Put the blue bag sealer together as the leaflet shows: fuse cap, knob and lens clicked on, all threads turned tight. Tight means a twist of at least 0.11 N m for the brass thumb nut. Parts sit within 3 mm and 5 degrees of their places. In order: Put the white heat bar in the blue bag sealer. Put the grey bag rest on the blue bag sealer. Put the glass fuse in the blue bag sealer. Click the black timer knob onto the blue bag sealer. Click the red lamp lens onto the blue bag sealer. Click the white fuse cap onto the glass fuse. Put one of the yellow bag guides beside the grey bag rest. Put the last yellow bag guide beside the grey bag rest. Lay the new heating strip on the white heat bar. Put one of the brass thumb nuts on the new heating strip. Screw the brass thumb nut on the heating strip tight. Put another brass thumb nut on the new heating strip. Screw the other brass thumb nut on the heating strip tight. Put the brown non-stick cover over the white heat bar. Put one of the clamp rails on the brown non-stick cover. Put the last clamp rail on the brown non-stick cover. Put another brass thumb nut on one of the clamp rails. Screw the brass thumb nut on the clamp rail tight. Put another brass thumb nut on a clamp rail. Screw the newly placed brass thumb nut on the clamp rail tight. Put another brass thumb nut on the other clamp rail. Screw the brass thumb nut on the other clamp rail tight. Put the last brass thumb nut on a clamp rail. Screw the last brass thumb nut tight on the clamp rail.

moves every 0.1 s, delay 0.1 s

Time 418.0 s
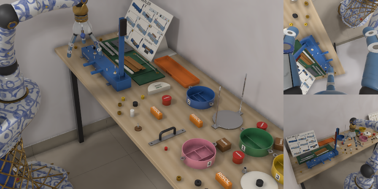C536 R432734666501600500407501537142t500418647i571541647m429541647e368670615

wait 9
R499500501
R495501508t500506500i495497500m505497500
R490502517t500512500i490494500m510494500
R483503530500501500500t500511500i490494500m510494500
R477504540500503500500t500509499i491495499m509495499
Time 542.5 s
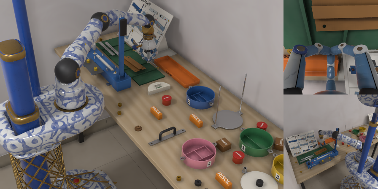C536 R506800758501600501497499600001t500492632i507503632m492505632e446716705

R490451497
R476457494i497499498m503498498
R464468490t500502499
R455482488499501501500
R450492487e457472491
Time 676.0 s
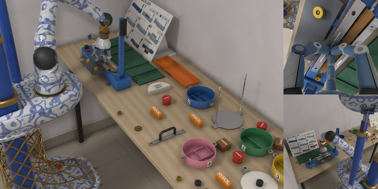C536 R440798746484599497584515552002t500489633i507505632m494505632e389687723

R500505500
R500505500
R500505500e499505504
R500504500
hold
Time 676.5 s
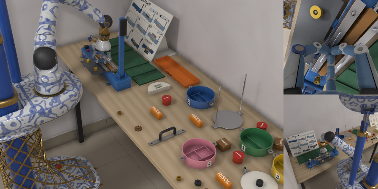C536 R440801746485599497584515552002t500489633i507505632m494505632e389689725

hold
R500500500500499500500
R500498500t500502498i499499499m501498498
R500491500t500499499i502501500m497501499
R500483500t500496499i506503500m494503500
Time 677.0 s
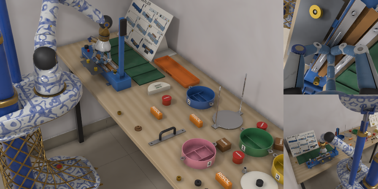C536 R440801746485599497584515553002t500489633i507505632m493505632e389688724

R500471500500495497500t500496500i506503501m494503501
R499461502501488494500
R498464508503481492500e482481480
R498474515503479491500
R498486517502484493500
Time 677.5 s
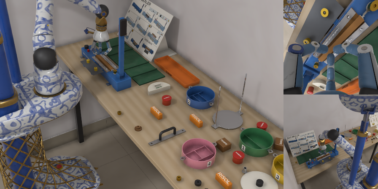C536 R440784749495600499572505570013t500485633i513508632m487507633e381679715

R499495513501491497500
R500500507i501500500
hold
hold
hold
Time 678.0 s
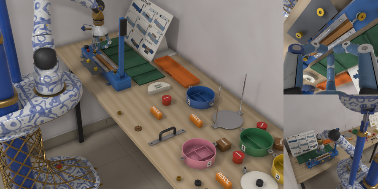C536 R439782754500600499563501578014t500485633i514508632m487508633e380679715

hold
Rt500499500m499500500
Rt500492506i507504506m492504506
Rt500476514i524514516m475514515
Rt500450516i543525516m457525516
Rt500447508i544526508m456526508
Rt500462500i535521499m465521499
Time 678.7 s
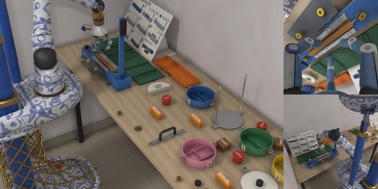C536 R439782754500600500563501578086t500448650i544525650m456525650e380679715

Rt500480496
hold
Rt500496499
hold
R500497503t500512500i496497500m504497500
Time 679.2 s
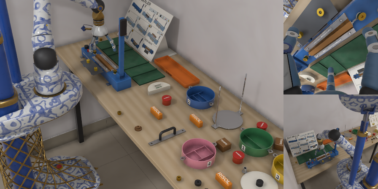C536 R439782754500600500563501578142t500418647i570541647m430541647e380679715

R500493509t500514500i491494500m509494500
R500492521501499500500i491494500m510494500
R500495538502497500500t500507499i491495499m509495499
R501498548503496500500t500505500i491495500m509495500
R501500548504495501500t500505500i491495500m510495500e508520520
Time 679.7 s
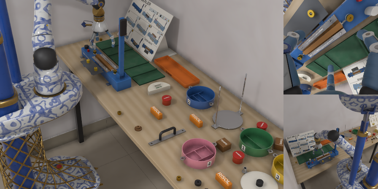C536 R439779767500600501561499579117t500434646i558533647m442533647e382684720

R500500539504496501500t500505500i490494500m510494500
R500500526503498501500t500506500i491495500m510494500
R500500514t500507500i491495500m510494500
R500500505t500508500i490494500m510494500
R500499501501499500500t500508500i490494500m510494500
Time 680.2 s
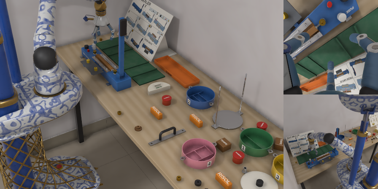C536 R439779782498600505557498582089t500443647i545526647m457525647e385690726

Rt500508500i490494500m510494500
Rt500508500i489494500m511494500
Rt500510500i489494500m511494500 B500501500
Rt500512500i489494500m511494500 B503508500
Rt500512500i489494500m509494500 B508520500
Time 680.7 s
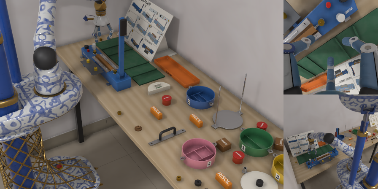C536 R439779782498600505556497582056t500457647i529517647m472516647e385690727

Rt500512500i495497500m505497500 B512532500
Rt500512500i496497500m504498500 B515540501
Rt500501500i497498499m503498499 B516544501
Rt500503498i492495497m508496497 B516543500
Rt500505500i499500500m501500500 B514537500
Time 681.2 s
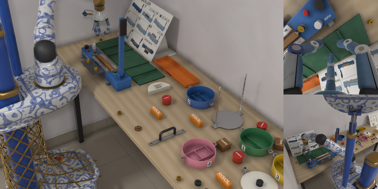C536 R435779804498600505556497583034t500471647i520511647m480511647e380690749

Rt500505499i497498499m503499499 B510527501
Rt500506498i494497497m506496497 B505513500
Rt500501501i502501501m497501501
Rt500501501
hold
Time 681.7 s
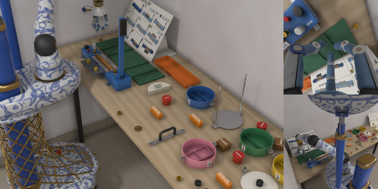C536 R433779813498600505556497583024t500477646i516509645m484509645e379690757

hold
Ri501501500
hold
hold
R500500507
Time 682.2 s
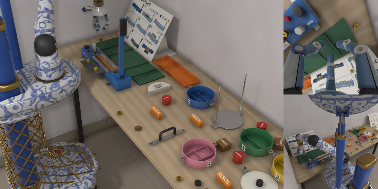C536 R433779814498600505556497583029t500477646i520511647m480511647e379690757

R501500516
R502502528501498501500
R501505538503497501500
R500513541503496501500
R498521539503496501500
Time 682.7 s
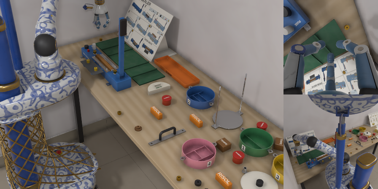C536 R433781828496600507554496584029t500477646i520512647m480511647e386701764

R496531530504496502500
R494539520504497502500e505526512
R494539514503498501500
R495535509502498500500
R497525504502499500500
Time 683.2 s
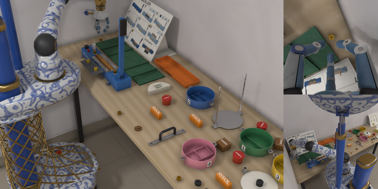C536 R430799841493599510549494587029t500477646i520512647m480511647e390715770

R499515502
R500506501
hold
R500500499
hold
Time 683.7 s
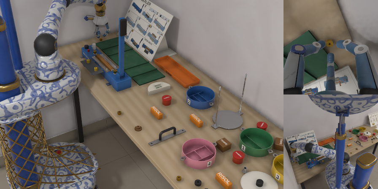C536 R430805842493599512549493587029t500477646i520512647m480511647e390717771

R500501500t500501500i499499500m501499500
R500507500t500503499i495497498m505497498
R500514500t500501500i499499500m501500500
R500516500
R500513500
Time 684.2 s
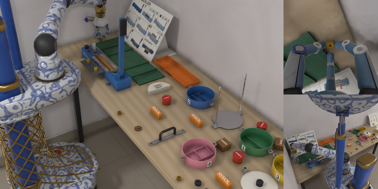C536 R430809842493599512549493587025t500479646i517510646m483510646e390720772

R500507500
hold
hold
Rt500502500i497499500m502498500
Rt500504500i496498500m504497500
Ri495497500m504497500
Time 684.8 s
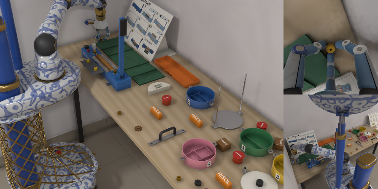C536 R430812842493599512549493587023t500480646i516510647m483510647e391721772

Rt500504500i495497500m505498500
Rt500504501i495497500m505498500
Rt500504501i499500500m501500500
Rt500502499i496497498m504498498
Rt500505496i491495495m508495495
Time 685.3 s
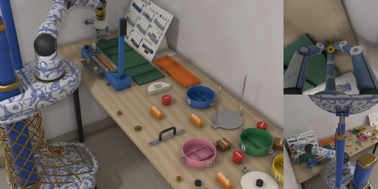C536 R430812842493599512549493587016t500484648i514508648m486508647e391720772

Rt500507495i487492492m512492493
Rt500508496i488493493m511493494
R500498499i490494494
R501490499m511495495
R501480498500499500500i491494495
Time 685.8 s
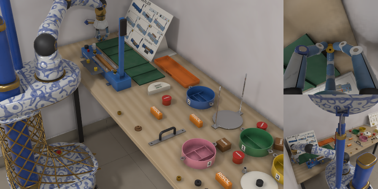C536 R430810842493599512549493587014t500484646i512507646m487507646e390719772

R503466494500493500500e500482495
R505455491500484500500e502476491
R506453487499473500500e507476489
R506456483499464500500e509477488
R505463475499461501500e507475486
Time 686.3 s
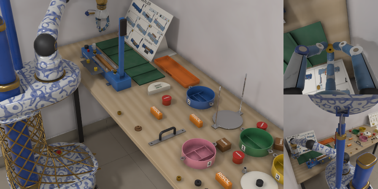C536 R433788836490599509511492599014t500484646i512507646m487507646e392707766

R504471466499460501500
R502482461499462500500
R500491461499467500500
R500496470499479501500
R500499480499491501500
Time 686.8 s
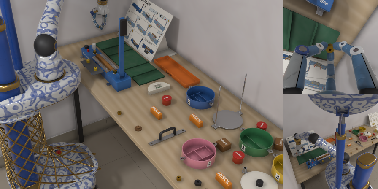C536 R434779817486599502452492587014t500484646i512507646m487507646e392692757

R500500490498497500500i491493495m510494494
hold
hold
hold
R500500499 B499500500
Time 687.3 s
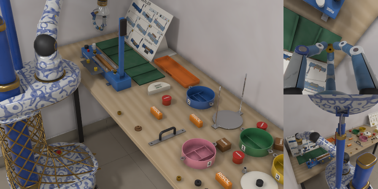C536 R434779815486599500450493586014t500483646i512506646m487507646e392691756

B491500500
B479500500
B471500500
Rt500509495i491494495m509494495 B475500500
B488500500
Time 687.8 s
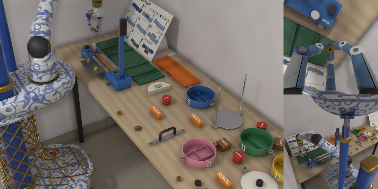C536 R424779809486599500450493586014t500483646i512507646m487507646e383690751

hold
hold
hold
R503499491500498500500
R508500481500493500500
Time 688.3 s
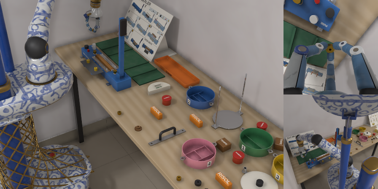C536 R425779807486599499449493586014t500484646i512507646m487507646e383690750

R512500469500481500500
R514499460500469500500
R517499456500463500500
R517500454499461500500e508485482
R517505455499461500500e507488484
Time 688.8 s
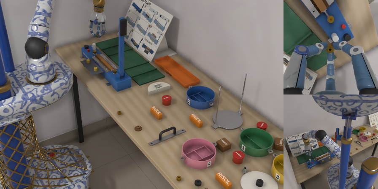C536 R433779786489599493411493544014t500484646i512507646m487507646e387681740

R516511457499462501500e508490485
R512521466499470500500e509497493
R508529478500480500500t500509496m508493495e509504501
R504525490500490500500
R501517497
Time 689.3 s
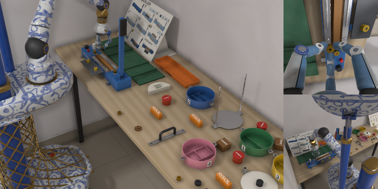C536 R439791770492599488400492498014t500483646i512507646m487506646e392680737

R500508500
R500502500
hold
hold
R500500500
R500502500501500498500
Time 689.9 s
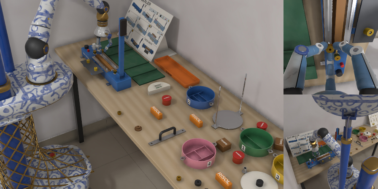C536 R439793770493599488400493498014t500483646i512507646m487506646e393681738

R499504500503500497500
R499504500503500497500
R500504500
R500504500
R500504500
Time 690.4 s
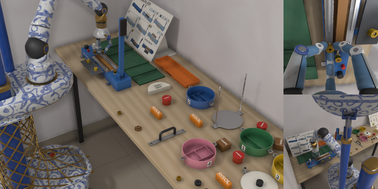C536 R439796770497600491400496498014t500483646i512507646m487506646e392680738

R499505500
R499505500
R500503500
R500502500i492493495m509495495
hold
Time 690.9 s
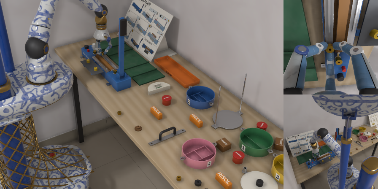C536 R439798770497600491400496498014t500483646i512507646m487506646e392681739

R500501499
R500500499
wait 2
R500500499503500499500
R499499498508500497500
R499499498507501497500
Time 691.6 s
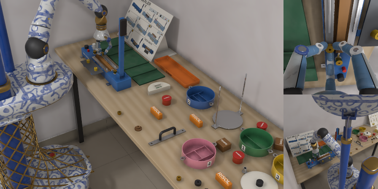C536 R439798770498600495400498497014t500483646i512506646m487506646e392679736

hold
Ri494494497m510494495
hold
hold
R500498500501509500500
R501497501501521500500
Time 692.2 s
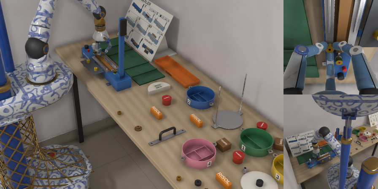C536 R439798770500600500400500500014t500483646i512506646m486506646e392678735

R501497501500537499500e489503509
R501497500500550499500
R500498500500554499500t500510495i491494495m508492495
R500498500500555500500e485507513
R500498499500556500500
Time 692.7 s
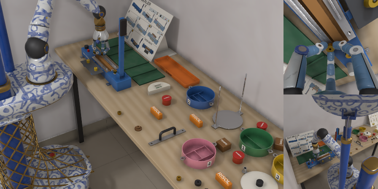C536 R439798770500600500433500574014t500484646i513506647m487507647e385681741

R500498499500556499500
R500498499500555499500e484510513
R499498499500555500500
R499498499500556500500
R499498499500555500500e485513513
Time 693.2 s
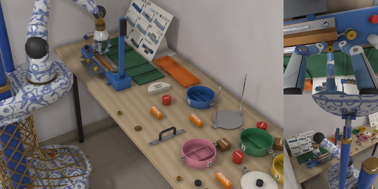C536 R440798770500600500534500594014t500484646i512507647m486507647e378686748

R499498499500555500500
R499498499499556500500
R499498499500556500500t500509496m510491494e487515512
R498499499500555499500
R498499499500555500500
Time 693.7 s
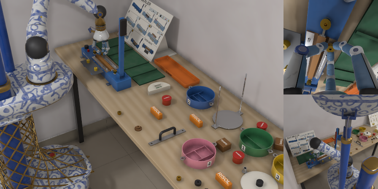C536 R440798770500600499599500515014t500484646i513507647m486508647e370695755

R499498499500555500500e490516511
R499498500500555500500
R498499500500556500500
R498499500500556500500e491516508
R498498500500555500500
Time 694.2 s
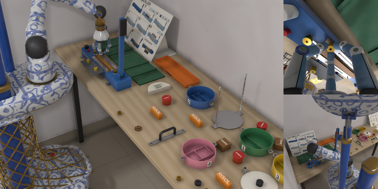C536 R440798770499600499560500420014t500485646i513507647m487508647e366703760

R499499500500555500500t500508496i490494494e493515507
R499499500500555500500
R499499500500555500500i487495493e494514506
R500499499500552500500m508495495
R500499499500532500500
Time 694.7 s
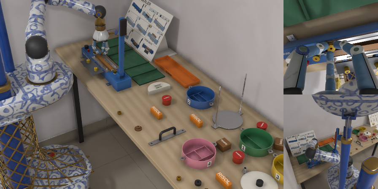C536 R439798770499600499459499409014t500485645i515507647m487505646e362711763

R499499500500511500500
hold
Ri488495494m509497495
R500500500500500500500
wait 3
R500498499500499500500t500506497i489496495m508498496
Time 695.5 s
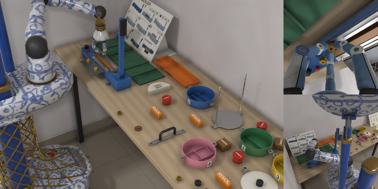C536 R439798770499600500442499418014t500485645i514507647m487505646e362712763

R500498499500497500500t500502499i495498498m503499499
R500498499500488501500t500499500i501500500m499500500
R500498499500476501500t500499500i501500500
R500499500500463502500t500499500i502501500m499501500e507492497
R500500500500453503500t500499500m499502500
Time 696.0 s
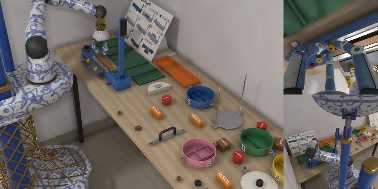C536 R439798770497600499475498403018t500483646i516508647m485506646e364709762

R501500500500448504500e511488495
R501500500500447504500
R500501501501447504500t500499500i502501500m499501500e512489495
R501500500502448504500i501501499m499502500
R500500500503448504500e512488493
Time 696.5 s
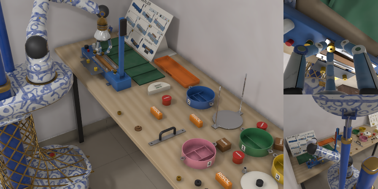C536 R439798770493600495569502428021t500482646i518509647m484508646e371702759

R500500500504447504500t500499500
R500499500504447503500m499501500e510486491
R501499500504448503500
R500500500504448503500
R500500500504447503500t500499500e509488490
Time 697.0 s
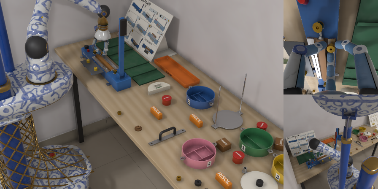C536 R440798770491599495597510522023t500481646i518509646m483509646e378694754

R500499499504447502500t500499501
R500499500504448503500
R500499500504448503500e512489490
R500500500504447503500
R500500500504448503500e511491489
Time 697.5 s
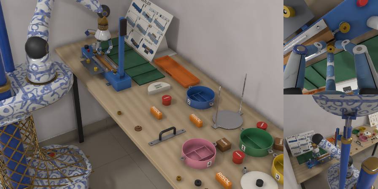C536 R439798770492600494531508595024t500480647i518509646m483509646e384688748

R500499500505448503500
R500499500504447503500
R500500500504447503500e511493490
R500500500504448503500
R500500500504452502500
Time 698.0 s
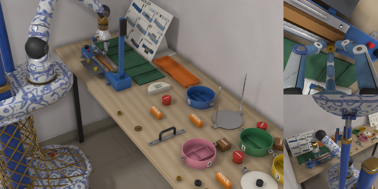C536 R440798770492599494436499577024t500480647i518509646m483509646e391683742

R500499500503470501500
R499499500501490501500
hold
R500500500
Rt500503500i498499500m502499500
Rt500505500i496498500m504498500
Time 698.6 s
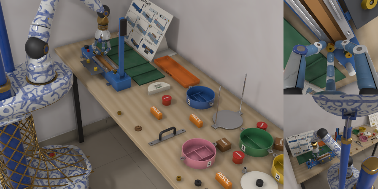C536 R440797770492600495418496557024t500480647i518509646m483509646e393682739

R500500500500503500500t500505500
R500500500499512499500t500501500i496498500m504498500e495502505
R500500500498523499500i496498500m504498500
R500500500497537498500t500504499i497499499m502499499
R500500499496548497500t500509496i493497496m505497496e487507511
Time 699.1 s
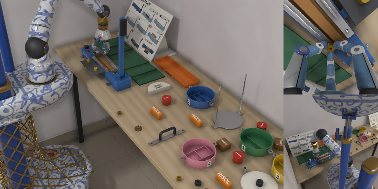C536 R440797770492600495435499576017t500482647i514507647m487508647e390683742

R500500499496552497500t500512495i489496494m509494494
R500500500496552497500t500510495i489495494m510492494
R500500500496552498500t500509496i490496495e487510513
R500500500496552498500
R500499500496553497500
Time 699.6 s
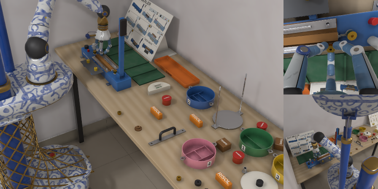C536 R440798770492600495529507595014t500485647i513506646m487508646e383688749

R500499500496553497500e487512512
R500500500496552497500
R500500500496552497500
R500499499496553498500e489514511
R500499499496553498500i490497495m509491494
